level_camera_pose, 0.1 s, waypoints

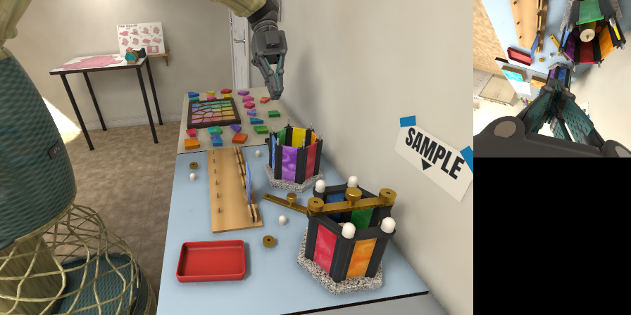R 85 209 636, 9 71 -70, 99 0 12, 0. Camera 480, -3 53 85, 100 5 0
R521552409509571430599500512000

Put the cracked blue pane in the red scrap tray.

R521557409509571430599500512036
